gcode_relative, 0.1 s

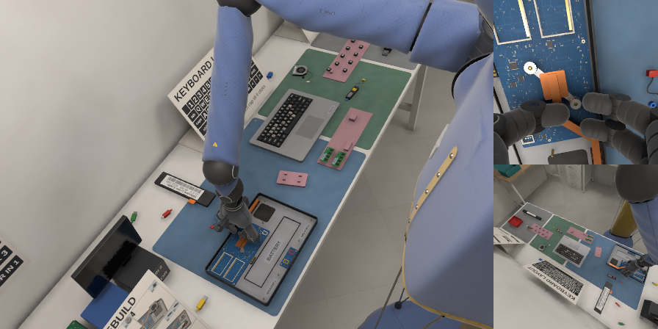R 651 -33 27, 6 -7 -100, 91 -40 9, 12, tips 0 -18 159, 15 16 160, -15 16 160. Base. Camera 207 581 1239, 33 -55 -77, -92 -35 -14

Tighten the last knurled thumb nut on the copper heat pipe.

G91 G1 X0.7 Y-1.2 Z-1.1 A-0.1 B0.2 C2.1 S11.9
